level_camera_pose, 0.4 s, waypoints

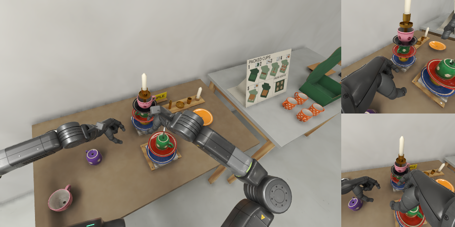R -32 534 388, -57 82 1, 2 0 100, 32, tips 15 15 124, 15 80 126, 6 43 75, -10 40 66, -21 39 60. L -153 649 405, 57 82 0, -1 0 -100, 32, tips 15 -14 124, 15 -79 126, 6 -44 74, -10 -41 66, -21 -39 60. Base. Camera 786, 8 76 64, 99 -10 0
R492633347443582501502500600032t500500500i500500500m500500500r500500500l500500500 L462662351557582500499500400032t500500500i500500500m500500500r500500500l500500500 B500500500

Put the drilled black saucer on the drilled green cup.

R467642350443582500501500600032l500500501 L437667353557582500501500400032m500500499
